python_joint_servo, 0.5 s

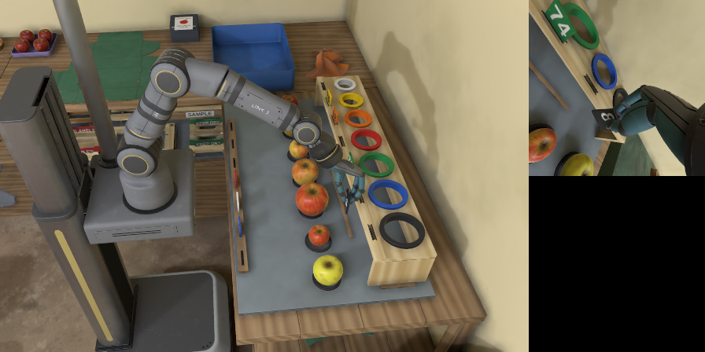R joints 8 20 -10 96 -8 24 -15, 562 -166 182, -2 -34 -94, 100 -3 -1, 0, tips 13 31 104, 17 45 105, 4 44 106. Torso joints 512. Base. Camera 279 -925 1028, 7 71 -70, 99 -10 0
arm.servo_j([0.131, 0.349, -0.173, 1.676, -0.141, 0.422, -0.255])
arm.gripper.move(0.000)
arm.move_thumb(0.013, 0.031, 0.104)
arm.move_index(0.017, 0.045, 0.105)
arm.move_middle(0.004, 0.044, 0.106)
torso.move(0.512)
base.move(0.000, 0.000, 0.000)

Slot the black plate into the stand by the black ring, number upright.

arm.servo_j([0.370, 0.577, -0.034, 1.358, 0.026, 0.431, -0.514])
arm.move_thumb(0.014, 0.041, 0.101)
arm.move_index(0.017, 0.039, 0.103)
arm.move_middle(0.004, 0.039, 0.103)
